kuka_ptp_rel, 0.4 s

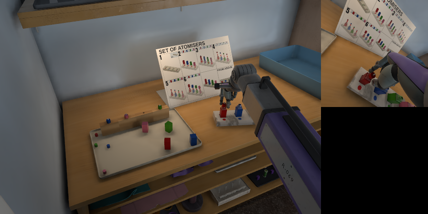R joints 36 97 107 -2 -60 4, 616 -404 895, 0 0 -100, 76 -64 0, 0, tips 3 36 123, 27 58 122, 5 39 90, -9 33 81, -18 34 72. Torso joints 522. Base. Camera 170 331 1466, 63 -52 -57, -66 -75 -5

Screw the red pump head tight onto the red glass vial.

SET_thumb({thumb_x 4.7, thumb_y -1.1, thumb_z 0.0})
SET_index({index_x -2.2, index_y 0.6, index_z -0.7})
